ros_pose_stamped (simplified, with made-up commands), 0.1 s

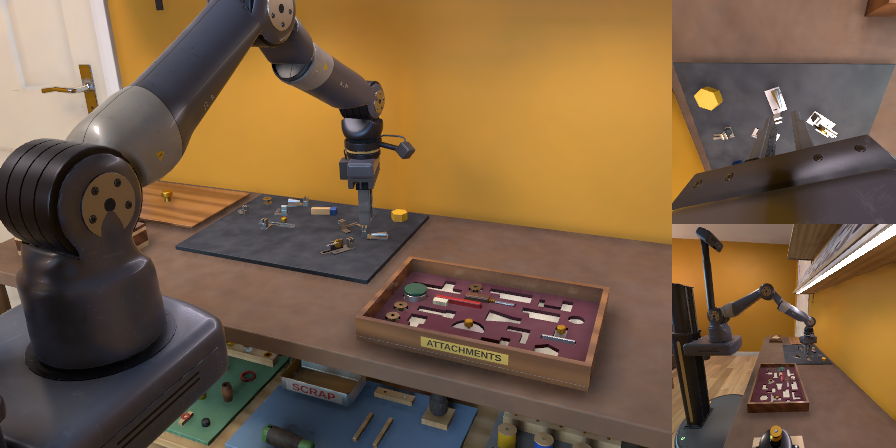R 673 -54 57, 0 0 -100, -96 -29 0, 24. Base. Camera -373 -537 515, 82 43 -38, 45 -89 -6
pose: {position: {x: 0.6726, y: -0.0536, z: 0.0574}, orientation: {x: 0.803, y: -0.596, z: 0.000, w: 0.003}}
gripper: {position: 0.0240}
base: {forward: 0.0000, left: 0.0000, turn_left: 0.000}

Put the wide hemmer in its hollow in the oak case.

pose: {position: {x: 0.6821, y: -0.0434, z: 0.0546}, orientation: {x: 0.808, y: -0.589, z: 0.001, w: -0.001}}
